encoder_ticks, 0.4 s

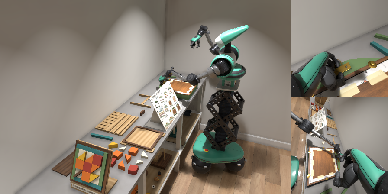R joints 77 54 -25 118 100 -103 10, 371 -179 450, -1 0 -100, 62 79 -1, 21, tips 17 22 107, 17 72 108, 6 43 75, -10 40 66, -21 39 59. L joints 56 1 -50 50 31 -47 42, 658 -56 60, 1 -36 -93, -100 4 -2, 10, tips 17 -29 107, 18 -63 108, 6 -44 67, -10 -42 59, -21 -40 54. Torso joints 302. Base. Camera -216 2289 1089, 38 -82 -43, -91 -42 0
2920,2666,1759,3394,3182,879,2162,21,17,22,107,17,72,108,6,43,75,-10,40,66,-21,39,59,2690,2060,1485,2614,2396,1513,2529,10,17,-29,107,18,-63,108,6,-44,67,-10,-42,59,-21,-40,54,302,0,0,2048

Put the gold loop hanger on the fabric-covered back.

2920,2666,1759,3394,3182,879,2163,21,17,21,107,17,72,108,6,43,74,-10,40,66,-21,39,59,2692,2065,1488,2631,2396,1497,2533,0,17,-31,105,19,-59,106,6,-44,64,-10,-42,58,-21,-41,53,302,0,0,2048
